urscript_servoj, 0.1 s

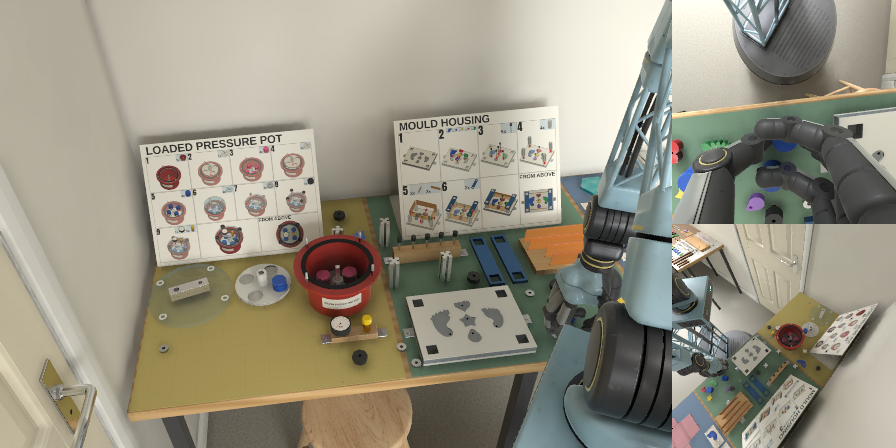R joints 78 38 3 140 1 8 -106, 169 -357 33, 1 11 -99, 87 49 6, 29, tips 0 -26 176, 30 -20 143, 0 27 179, -30 -21 143. Torso joints 559. Camera 137 536 974, 43 -64 -64, -85 -53 -4
servoj([1.3540, 0.6611, 0.0561, 2.4435, 0.0160, 0.1394, -1.8428])
rq_move(207)
set_thumb([0.000, -0.026, 0.176])
set_index([0.030, -0.020, 0.143])
set_middle([0.000, 0.027, 0.179])
set_ring([-0.030, -0.021, 0.143])
set_torso([0.559])

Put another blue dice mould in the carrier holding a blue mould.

servoj([1.3551, 0.6581, 0.0572, 2.4441, 0.0159, 0.1420, -1.8430])
rq_move(232)
set_thumb([0.000, -0.019, 0.174])
set_middle([0.000, 0.017, 0.176])
